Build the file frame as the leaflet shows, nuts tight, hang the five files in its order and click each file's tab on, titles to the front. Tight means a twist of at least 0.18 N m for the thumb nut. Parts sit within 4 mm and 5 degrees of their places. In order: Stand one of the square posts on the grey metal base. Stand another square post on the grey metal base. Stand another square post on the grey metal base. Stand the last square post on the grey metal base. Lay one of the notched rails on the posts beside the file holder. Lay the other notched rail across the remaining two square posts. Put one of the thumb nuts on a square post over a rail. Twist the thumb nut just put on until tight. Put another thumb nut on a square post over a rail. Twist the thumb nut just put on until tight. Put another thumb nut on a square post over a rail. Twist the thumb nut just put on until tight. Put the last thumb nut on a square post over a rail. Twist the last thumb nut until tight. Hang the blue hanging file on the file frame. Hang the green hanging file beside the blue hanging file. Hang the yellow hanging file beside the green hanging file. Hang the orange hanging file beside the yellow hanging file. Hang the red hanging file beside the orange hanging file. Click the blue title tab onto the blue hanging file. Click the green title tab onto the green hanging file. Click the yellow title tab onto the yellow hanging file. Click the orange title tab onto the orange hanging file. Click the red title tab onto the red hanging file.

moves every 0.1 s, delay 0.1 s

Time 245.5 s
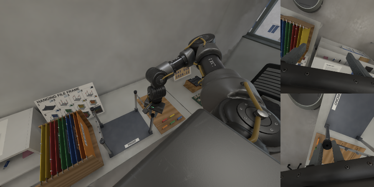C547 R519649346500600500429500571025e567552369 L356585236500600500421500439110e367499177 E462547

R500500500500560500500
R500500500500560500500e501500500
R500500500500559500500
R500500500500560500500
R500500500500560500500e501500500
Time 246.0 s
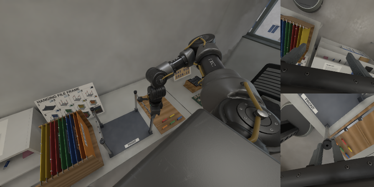C547 R519650346500600499526501597025e568552369 L356585236500600500421500439110e367499177 E462547

R500500500501559500500
R500500500501559500500
R500500500500559500500e499498500
R500500500500559500500
R500500500500559500500
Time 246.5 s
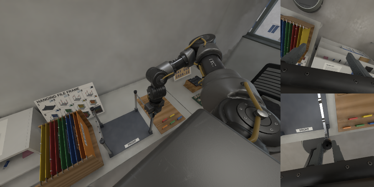C547 R519649346500600500593500537025e568551369 L356584236500600500421500439110e367499177 E462547

R500500500500560500500
R500500500500560500500
R500500500500560500500e499499500
R500500500500559500500
R500500500500560500500
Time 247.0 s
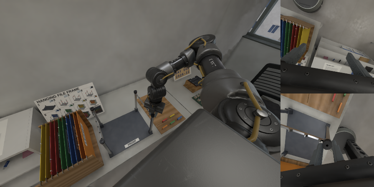C547 R519649346500600500579500438025e568552369 L356585236500600500421500439110e367499177 E462547

R500500500500560500500
R500500500500559500500e498500499
R500500500500559500500
R500500500500560500500
R501500500500559500500e499499499
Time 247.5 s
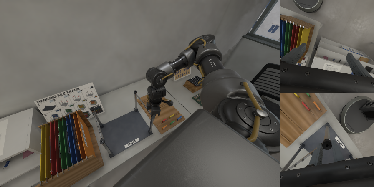C547 R519650346500600500486500401025e568553369 L356585236500600500421500439110e367499177 E462547

R500500500500559500500
R500500500500556499500
R500500500500537500500
R500500500500515500500
hold
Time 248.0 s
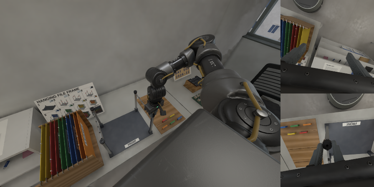C547 R519649346500600500417500444025e568553369 L356585236500600500421500439110e367499177 E462547

hold
R500500500500477500515
R500500500500454500508e499497501
R501500500500441500500
R500500500500440500500
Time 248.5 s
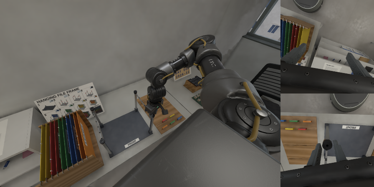C547 R519649346500600500445500417033e568552369 L356585236500600500421500439110e367499177 E462547

R500500500500440500500
R500500500500441500500e500499501
R501500500500441500500
R500499500500440500500
R500499500500441500500e500499500
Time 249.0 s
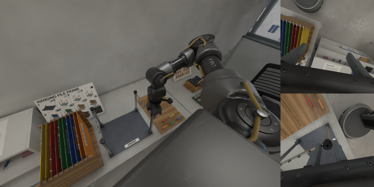C547 R519649346500600500545500411033e568552369 L356585236500600500421500439110e367499177 E462547

R500500500500441500500
R500500500500441500500
R500500500500440500500e499499500
R500500500500440501500
R500500500500441501500
